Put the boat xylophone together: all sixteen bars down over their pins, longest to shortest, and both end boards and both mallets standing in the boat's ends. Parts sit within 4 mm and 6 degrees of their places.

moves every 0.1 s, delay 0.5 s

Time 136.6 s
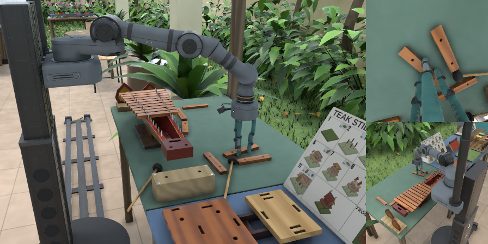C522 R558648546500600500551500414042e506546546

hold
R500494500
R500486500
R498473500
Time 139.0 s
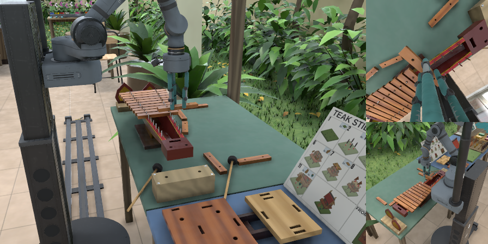C522 R488606561501600499535499406041e464480548

hold
R500500500
hold
R500501499
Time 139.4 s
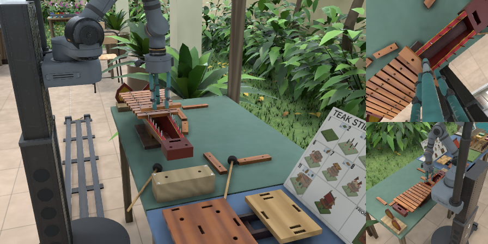C522 R476610564500600500533500405041e460480552

R499504499500501501500
R498508498
R499511499
R500513500
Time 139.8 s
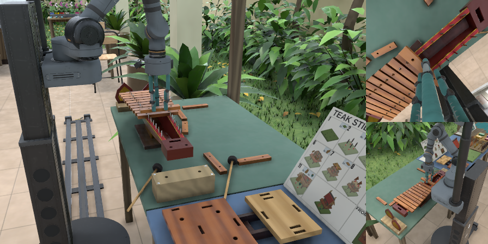C522 R476610564500600500533500405041e460480552

R500512500
R500509500
R500505500
hold
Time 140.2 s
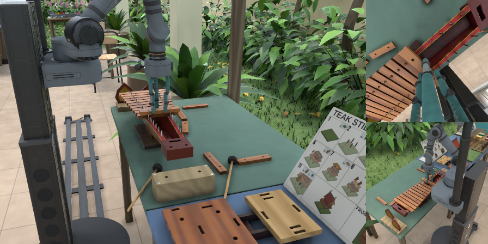C522 R475614563499600500532500405041e462483553

hold
R500500500499500500510
R500500500499500500508
hold
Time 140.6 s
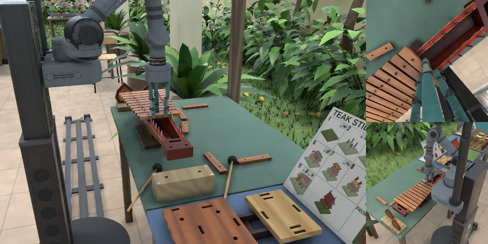C522 R475617563499600500532500405040e464486555

hold
R500499500
R500494500
R502488502500499500507
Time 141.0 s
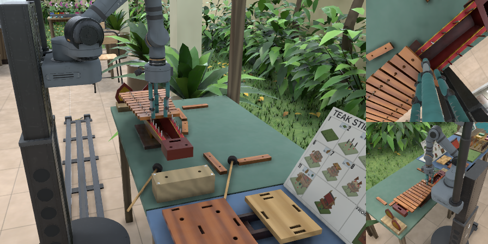C522 R475617563499600499532500405047e465486555

R507484512500494500500
R514484524500488500500
R520489533500484500500
R523495538500483501500
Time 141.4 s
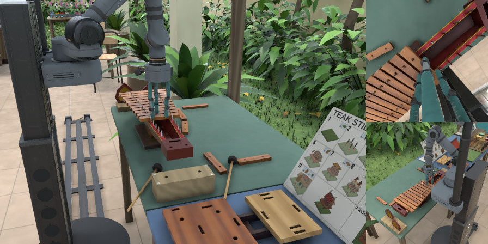C522 R475616563499600499532500405049e464485555

R524497539500482500500
R525497539500481500500
R524496539500481500500e509509521
R524497540501481499500
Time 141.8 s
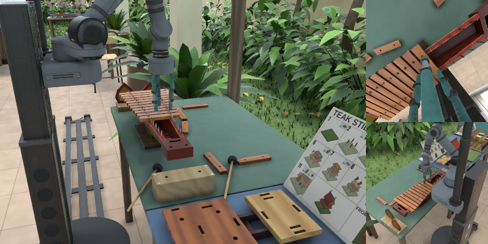C522 R482610574499600500549500413056e463481558

R522498539501481499500
R521499539500482499500
R519502539500482499500
R515506538501481499500
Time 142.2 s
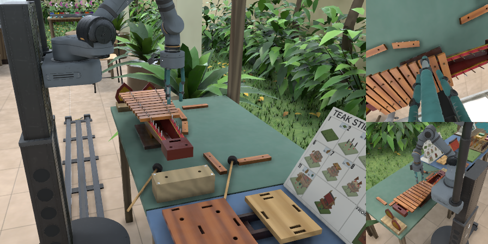C522 R492608592498600499572500430056e468485569

R511509537501481500500
R508512536500482500500
R504517536500482499500
R501521536501481499500
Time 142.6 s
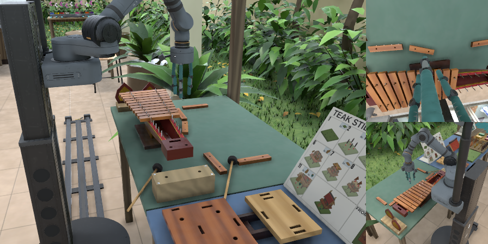C522 R499608607499600499586500450056e473490580

R497524535501481499500
R494526534501481499500
R492528535501481499500
R492528534501482500500
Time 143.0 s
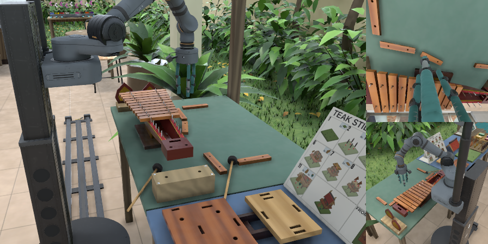C522 R502615625499600499598501480056e476498592

R492527532500483500500
R493524528500485499500
R495517521501489499500
R497510512501493500500
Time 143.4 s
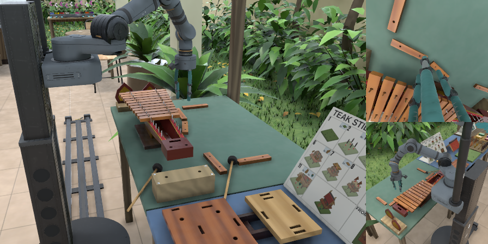C522 R499626640499600499600501509056e476508605

R499504505501497500500
hold
R500500500
hold
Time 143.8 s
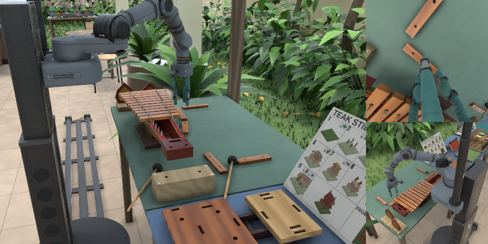C522 R496635650500600499596501527056e475518616

R500501500
R500506500
R500513499
R500520499501501499500
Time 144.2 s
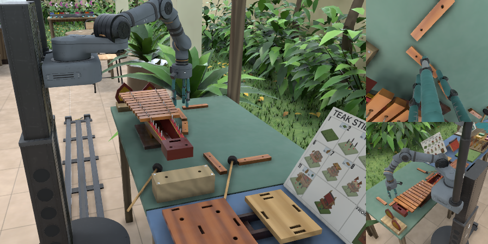C522 R496636651500600499595500530056e475520617

R501524500
R501521500
R500515500500500500500
R500507500
R500502500
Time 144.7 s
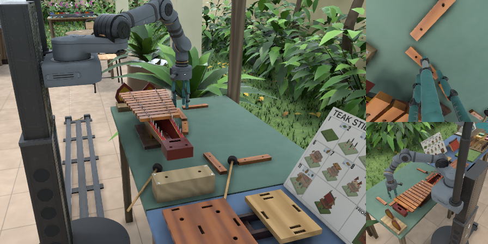C522 R496641651500600500596500529056e475524618

hold
R500500500500500500474
hold
hold
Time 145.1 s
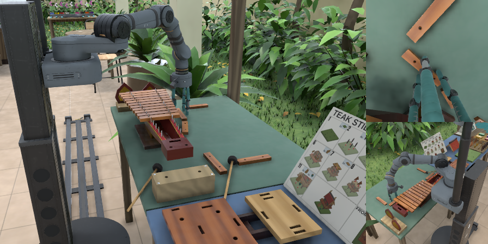C522 R496648651500600500596500529056e476529619

hold
hold
hold
hold
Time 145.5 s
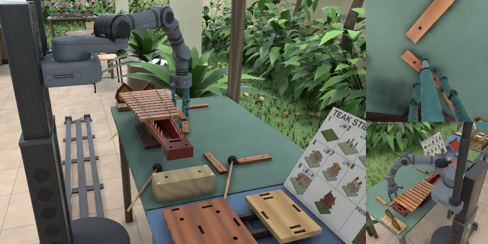C522 R496648651500600500596500529051e476529619

hold
hold
hold
R500494500
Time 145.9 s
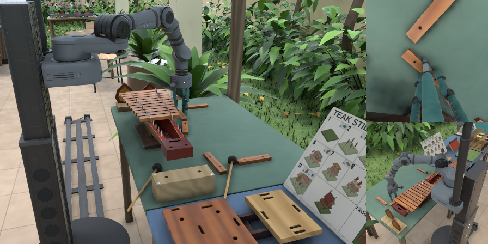C522 R496648651500600500596500529041e476529619

R500485500
R500472499500501500500e497478493
R500460497500503500500e495471487
R498453490500507501500e495462483
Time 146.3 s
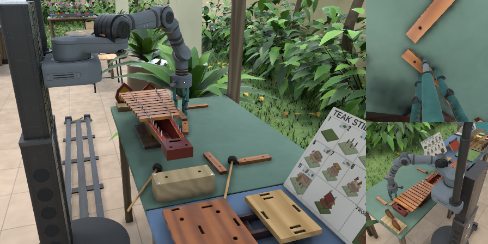C522 R496648651500600500596500529040e476529619

R496451484500512501500e494458480
R495455479499516501500
R495461475499518501500
R494469470499519501500
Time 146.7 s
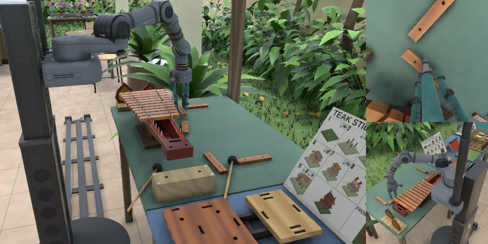C522 R496637651501600500596499527040e475520615

R494474467499519501500
R493480465499519501500
R492484462499519501500
R492489459500519500500
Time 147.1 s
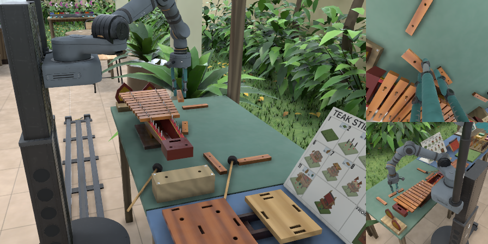C522 R495618642501600501600499506040e472503605

R491493457500519500500
R490497455500519501500
R491499454499518501500
R491500454499518501500
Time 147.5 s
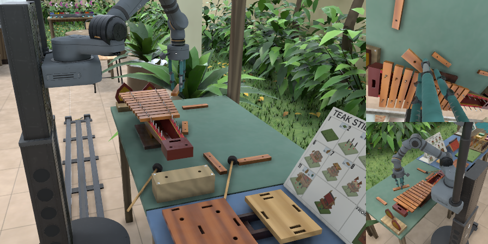C522 R492608627500600500597500477040e469492593

R490500454500519501500
R490500453500519501500
R491500453499518500500e492494469
R491500453499518500500
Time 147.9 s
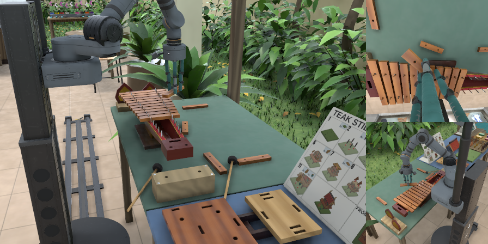C522 R488606605501600500585500448040e466485579

R490500454500519501500
R490500454500519501500
R491500453499518500500
R491501456499517500500
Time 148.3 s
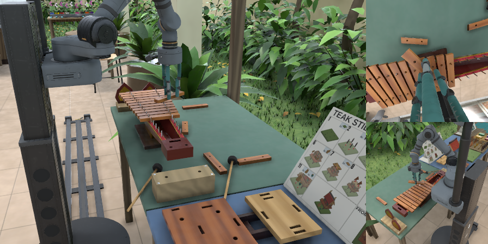C522 R485606585501600500567500426040e463482566

R492503463500515500500
R495507476500510501500
R499510489
R501508497499501500500
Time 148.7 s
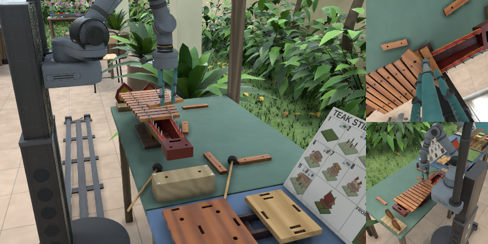C522 R481606567500600500547500412040e460479552

hold
hold
hold
R500504501
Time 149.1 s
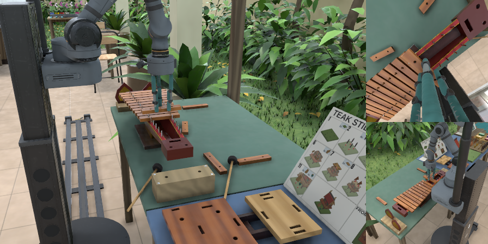C522 R479609555500600501533501405040e461480545

R500509501
R499512501
R499512500
R500511500
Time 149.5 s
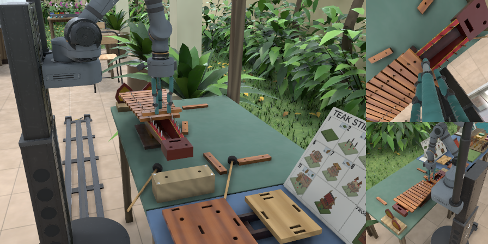C522 R479610555500600500532500405040e461481546

R500509500
R500505500
hold
hold
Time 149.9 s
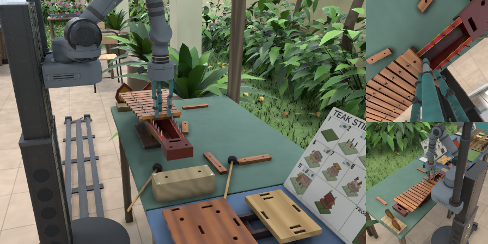C522 R479615555500600500532500405040e465484547

R500500500500500500510
R500500500500500500508
hold
hold
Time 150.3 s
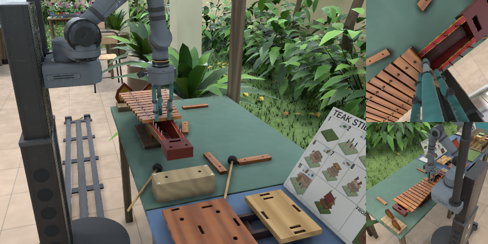C522 R479617555500600500532500405040e466486548

R500499500
R500494500
R501488499500501500507
R509482494500505500500
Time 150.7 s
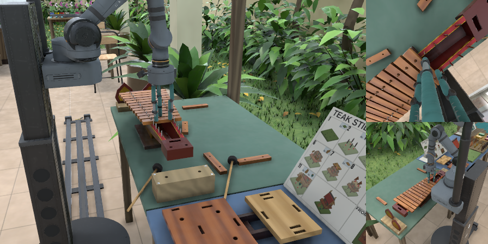C522 R479617555500600500532500405049e466486548

R517480488499511501500
R523484484500515501500
R526489482500518500500
R527491481499519499500
R527491481499518499500
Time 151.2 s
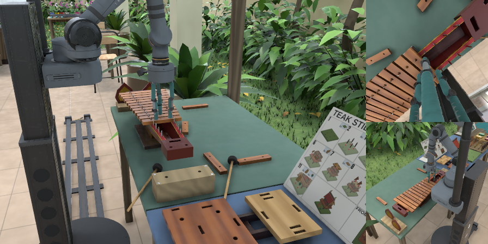C522 R481612555500600500529500404056e464482546

R527493482500518500500
R526496483500519500500
R525500483499519500500
R523503484499518499500
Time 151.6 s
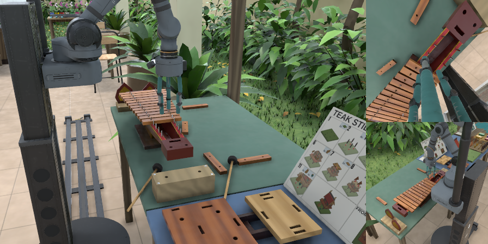C522 R492606547500600500504500400056e465480539

R522506485499518499500
R521509485499518499500e513514492
R520513486500518499500e513516491
R518516487500518499500e514518492
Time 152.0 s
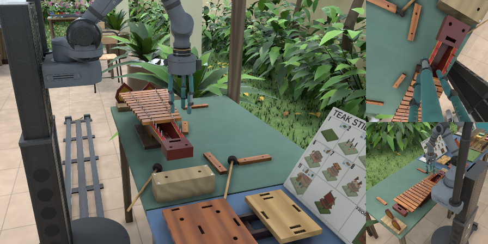C522 R502604541499600500479500402056e470483534

R517519488500519499500e516519493
R517522489500519499500
R516525490500518499500
R515528490499518499500
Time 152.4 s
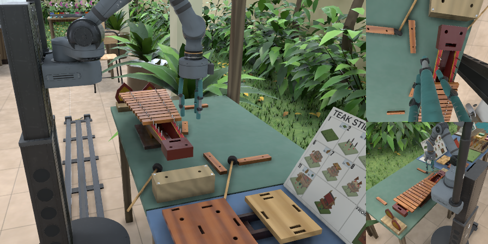C522 R511607535499600500453499411056e476488530

R514529490499518499500
R514529491500518499500
R513527491500517499500
R511524492500515499500
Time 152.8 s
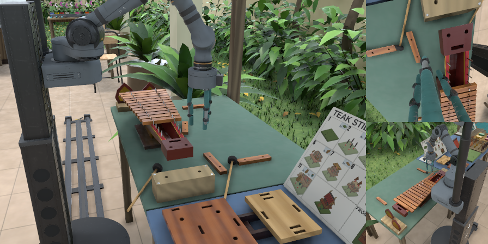C522 R519616530499600500430500428056e484498528

R508517494499511499500
R505510496499506499500
R502504499500502499500
R501501499500501500500
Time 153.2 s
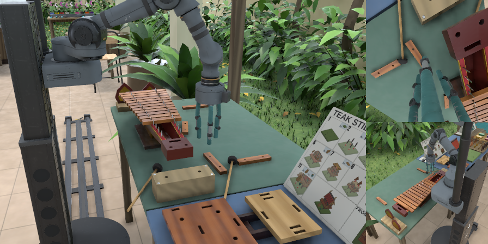C522 R525629526499600500413499450056e491509526

hold
hold
R500506500
R499513500
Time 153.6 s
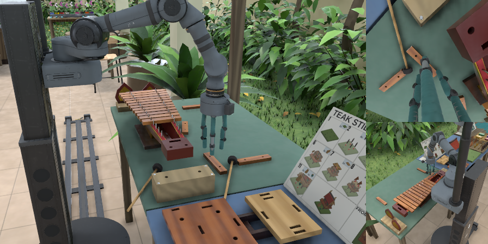C522 R528636523500600500407500463056e494514525

R499522499500501499500
R500526499
R500522500
R500515500
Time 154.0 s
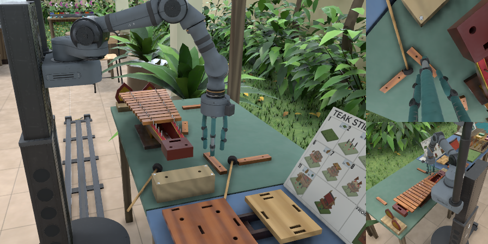C522 R529636523499600500407499463056e494515525

R500507500
R500502500
hold
R500500500500500500474
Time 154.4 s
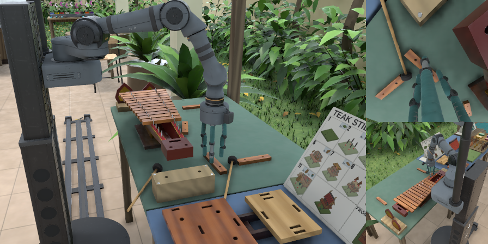C522 R528646523500600500407500464056e496523525

hold
hold
hold
hold
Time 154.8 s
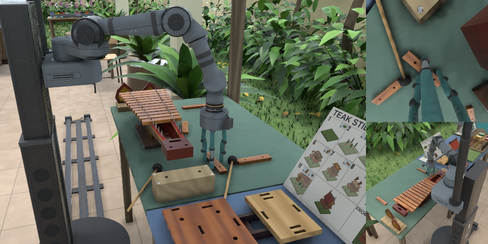C522 R528648523500600500407500464056e496525525

hold
hold
hold
hold
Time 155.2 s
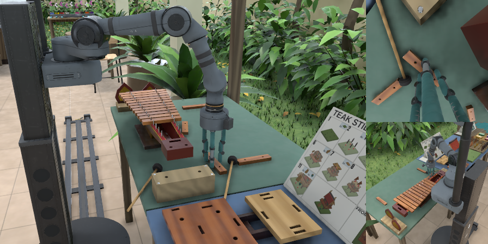C522 R528648523500600500407500464042e496524525

hold
R500494500
R500486500
R500473500500499500500
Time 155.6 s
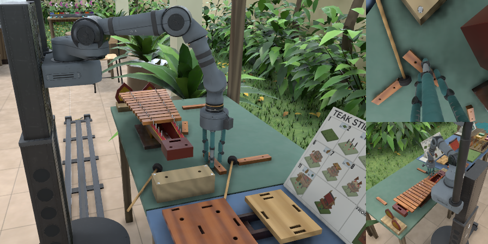C522 R528648523500600500407500464040e496524525

R499462500500496500500
R496455502500491501500
R493455503500486501500e482465501
R492461504500484501500
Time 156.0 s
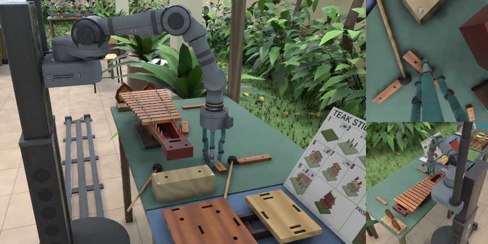C522 R528645523501600500407500464040e496522525

R491469504501482501500
R490475505501481501500
R489478507500482501500
R487480508500482501500
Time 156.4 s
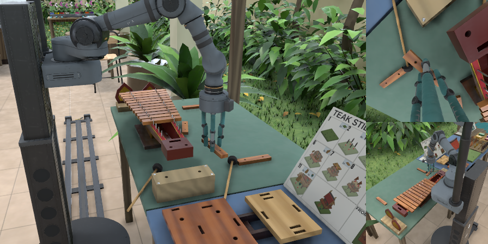C522 R527627524501600499412501452040e490507525

R486482508500482501500
R484485508500482500500
R482488510500482500500
R480491511500482501500
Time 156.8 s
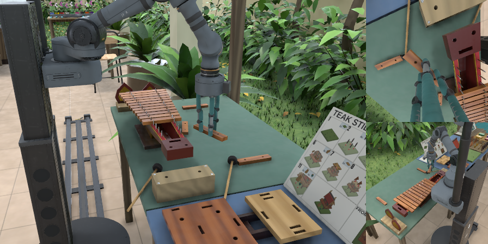C522 R522614526501600500431501428040e483497526

R479493512500482501500
R478495512501482501500
R476497513501482501500
R475499514500481500500
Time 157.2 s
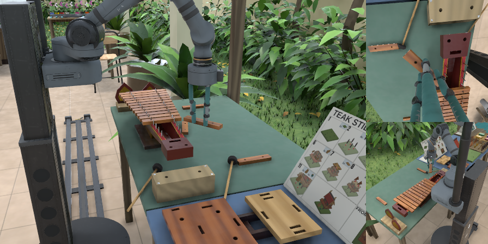C522 R516609529501600500450500413040e477489528

R474499515500481500500
R474500515500482501500
R474500514500482501500
R475500514501482501500e486496506
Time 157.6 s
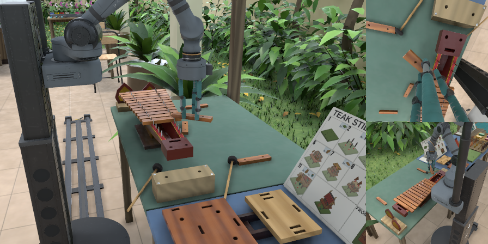C522 R506606535500600500476500403040e471484530

R475500514501483501500
R476501513500484501500
R479503512500485500500
R486507508501490500500
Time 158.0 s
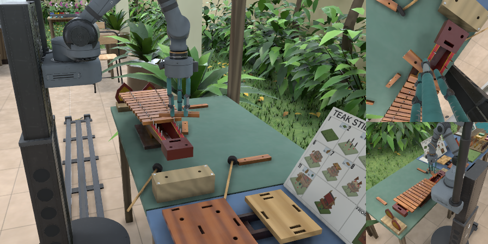C522 R493606541501600500508500400040e466481534

R493510504501496501500
R498507501500499501500
hold
R500500500
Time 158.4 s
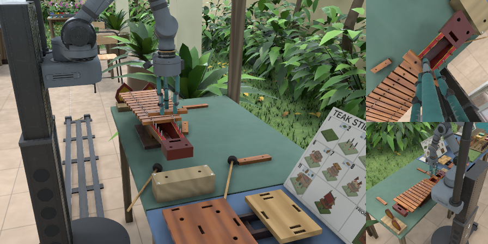C522 R483607547501600500531500405040e460479538

hold
R500501500
R501505501500500499500
R502509501
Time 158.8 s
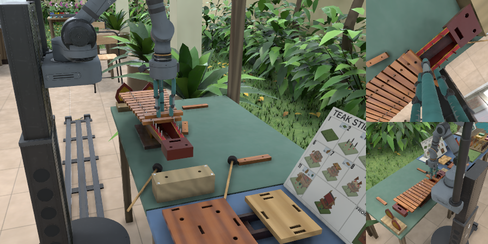C522 R482610547500600500532500405040e462481539

R500512501
R500513500
R500512500
R500509500
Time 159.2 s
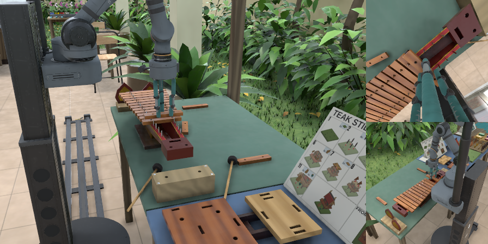C522 R482611547500600500532500405040e462481539

R500505500
hold
hold
hold
